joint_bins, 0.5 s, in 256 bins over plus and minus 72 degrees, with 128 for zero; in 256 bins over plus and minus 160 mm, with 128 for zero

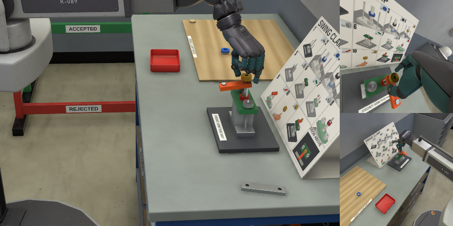R joints 2 95 94 -23 -65 39, 717 -80 1033, 0 0 -100, 79 -61 0, 21, tips 15 19 122, 16 75 123, 6 36 86, -9 31 78, -18 32 70. Torso joints 686. Camera 589 -1377 1661, -5 86 -50, 100 7 3

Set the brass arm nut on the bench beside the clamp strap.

128 128 128 128 128 128 43 127 123 129 127 134 129 128 128 130 128 129 130 128 129 129 128
